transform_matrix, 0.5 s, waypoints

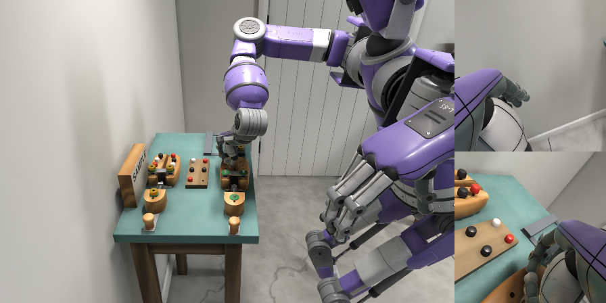R 446 -92 43, 3 -6 -100, 38 -92 6, 2, tips 16 34 106, 22 58 108, 7 45 64, -10 42 57. L 269 441 332, 0 0 -100, -98 -18 0, 96, tips 15 12 123, 21 -106 124, 4 -106 125, -13 -107 122. Base. Camera 438 709 573, 1 -85 -52, -100 -1 0
right matrix: 0.923 0.383 0.030 0.446 0.384 -0.922 -0.056 -0.092 0.006 0.063 -0.998 0.043; gripper: 0.002; thumb: 0.016 0.034 0.106; index: 0.022 0.058 0.108; middle: 0.007 0.045 0.064; ring: -0.010 0.042 0.057
left matrix: 0.177 -0.984 -0.005 0.269 -0.984 -0.177 0.000 0.441 -0.001 0.004 -1.000 0.332; gripper: 0.096; thumb: 0.015 0.012 0.123; index: 0.021 -0.106 0.124; middle: 0.004 -0.106 0.125; ring: -0.013 -0.107 0.122
base: 0.000 0.000 0.000

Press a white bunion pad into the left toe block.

right matrix: 0.923 0.383 0.027 0.445 0.384 -0.922 -0.056 -0.092 0.003 0.062 -0.998 0.034; gripper: 0.000; thumb: 0.020 0.054 0.094; index: 0.022 0.038 0.094; middle: 0.007 0.045 0.063; ring: -0.010 0.043 0.056
left matrix: 0.177 -0.984 -0.005 0.269 -0.984 -0.177 0.000 0.441 -0.001 0.005 -1.000 0.332
